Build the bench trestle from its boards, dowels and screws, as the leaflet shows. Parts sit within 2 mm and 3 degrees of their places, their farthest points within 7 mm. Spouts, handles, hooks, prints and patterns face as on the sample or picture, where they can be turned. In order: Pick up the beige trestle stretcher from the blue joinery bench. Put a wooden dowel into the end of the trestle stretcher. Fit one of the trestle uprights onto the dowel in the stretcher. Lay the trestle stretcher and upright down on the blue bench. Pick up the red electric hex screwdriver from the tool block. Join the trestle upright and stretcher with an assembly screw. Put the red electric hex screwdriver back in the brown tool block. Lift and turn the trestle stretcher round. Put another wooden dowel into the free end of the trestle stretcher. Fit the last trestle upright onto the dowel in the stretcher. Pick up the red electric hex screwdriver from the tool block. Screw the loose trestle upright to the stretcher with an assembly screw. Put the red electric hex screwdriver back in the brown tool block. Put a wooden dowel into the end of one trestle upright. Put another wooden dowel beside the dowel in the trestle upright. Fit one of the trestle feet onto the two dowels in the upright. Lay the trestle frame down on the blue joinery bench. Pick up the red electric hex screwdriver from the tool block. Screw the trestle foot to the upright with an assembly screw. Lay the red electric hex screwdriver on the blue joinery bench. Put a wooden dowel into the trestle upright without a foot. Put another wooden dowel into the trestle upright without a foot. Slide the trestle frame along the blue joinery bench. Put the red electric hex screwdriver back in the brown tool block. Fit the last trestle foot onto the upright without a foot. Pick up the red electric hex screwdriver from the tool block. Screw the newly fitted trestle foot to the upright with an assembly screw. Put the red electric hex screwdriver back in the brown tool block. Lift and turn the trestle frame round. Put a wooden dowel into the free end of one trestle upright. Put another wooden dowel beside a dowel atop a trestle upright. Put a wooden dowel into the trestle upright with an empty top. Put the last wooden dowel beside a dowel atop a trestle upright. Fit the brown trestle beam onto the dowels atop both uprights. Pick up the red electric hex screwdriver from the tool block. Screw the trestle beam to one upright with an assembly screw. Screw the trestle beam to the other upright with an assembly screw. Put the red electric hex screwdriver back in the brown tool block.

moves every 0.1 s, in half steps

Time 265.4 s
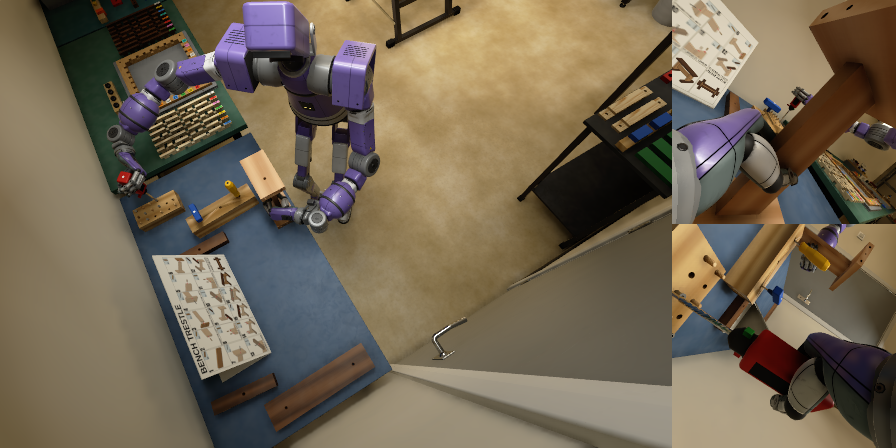C568 R300768390474505404597504474011t516525623i522554626m505547622r488548621e337742493 L421798399449516584586512549013t515476624i521448626m506448625r489450619e511791428

R500508500 Lt505447472m499510495r500506497
R500508500t500513498i498486495
hold
R500508500
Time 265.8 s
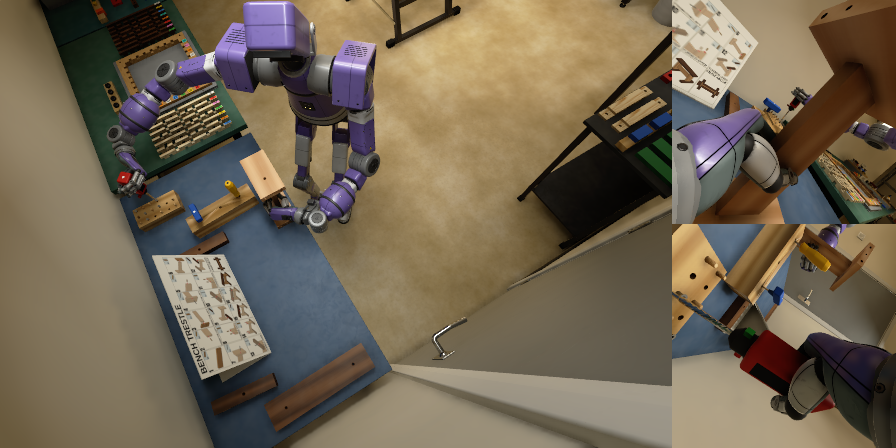C568 R300769390474505404597504474012t515524623i521555626m505547622r488548621e337743493 L421798399449516584586513550013t515476624i521448626m505448625r488450619e511791428

hold
hold
hold
hold
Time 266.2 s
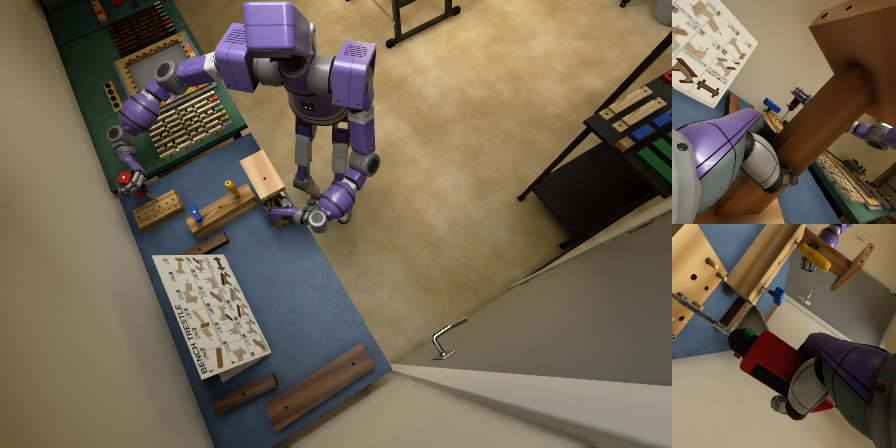C568 R300769390474506404597504474012t515524623i521555626m505547622r488548621e337743493 L421798399449516584586513550013t515476624i521448626m505448625r488450619e511791428

hold
Rt503514498
hold
hold
